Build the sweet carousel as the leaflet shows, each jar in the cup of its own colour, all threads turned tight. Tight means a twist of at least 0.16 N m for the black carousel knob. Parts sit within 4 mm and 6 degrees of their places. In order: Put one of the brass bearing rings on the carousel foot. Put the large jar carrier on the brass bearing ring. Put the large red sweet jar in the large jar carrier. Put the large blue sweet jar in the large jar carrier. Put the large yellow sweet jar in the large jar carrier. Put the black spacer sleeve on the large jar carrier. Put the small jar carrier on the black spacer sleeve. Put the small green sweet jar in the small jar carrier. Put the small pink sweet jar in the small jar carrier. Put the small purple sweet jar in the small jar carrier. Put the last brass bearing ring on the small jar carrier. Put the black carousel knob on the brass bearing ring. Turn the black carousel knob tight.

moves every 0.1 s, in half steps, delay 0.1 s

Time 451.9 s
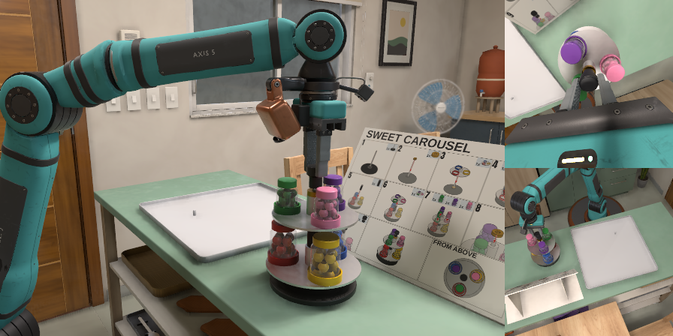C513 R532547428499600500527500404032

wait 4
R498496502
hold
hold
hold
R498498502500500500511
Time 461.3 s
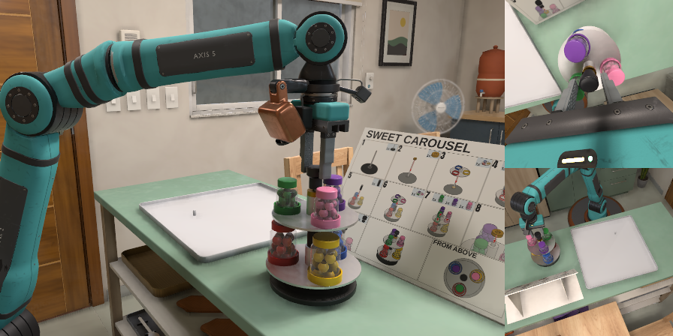C513 R532548428499600500557501418043

R497498500500346497500
R496498500499346498500
R496496501499346498500
R496496503500346500500
R498496502500346500500
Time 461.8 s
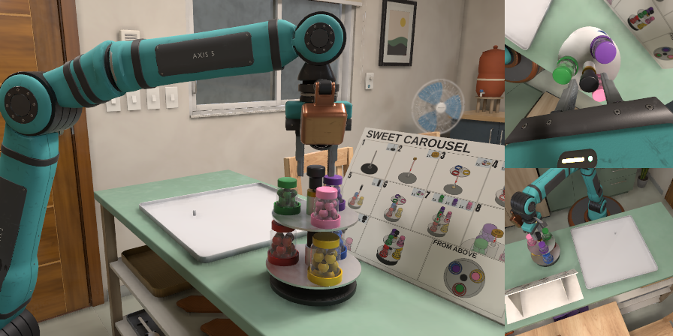C513 R532548428500600500600500506043

R498496501500346500500
R497496501501346498500
R497496500501346498500
R497498500500346497500
R498498501499346498500
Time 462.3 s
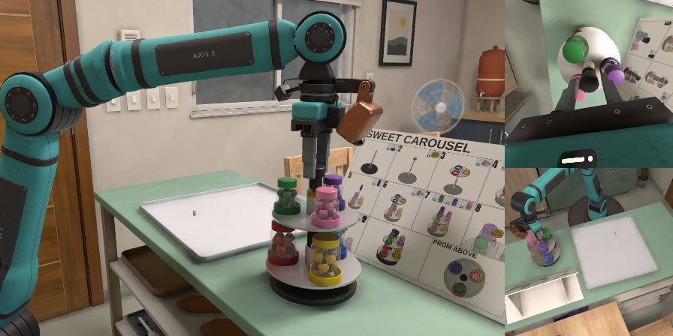C513 R532548428500600500547500588043

R496498501499346498500
R496496502500346500500
R498496502500346500500
R497496501500346500500
R499498502500346500500
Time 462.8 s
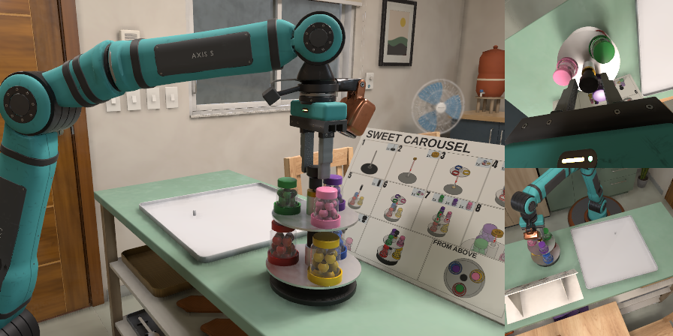C513 R532548428500600500449500586043

R497498500500346500500
R497498502500346500500
R496496502500346500500
R496496501500346500500
R498496502500346500500
